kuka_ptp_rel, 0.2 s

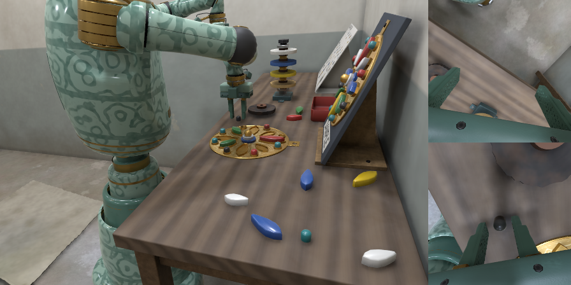R joints 85 -10 -103 79 -130 93 0, 390 121 22, 1 -1 -100, 90 -43 1, 35. L joints 113 85 -93 132 137 -118 88, 353 359 221, 1 0 -100, 0 100 0, 110. Torso joints 283. Base. Camera 281 -929 388, 1 91 -41, 100 -5 -8

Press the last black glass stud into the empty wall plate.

R: PTP_REL {A1 -0.19, A2 -0.03, A3 -0.12, A4 -0.14, A5 -0.07, A6 -0.18, A7 0.03}
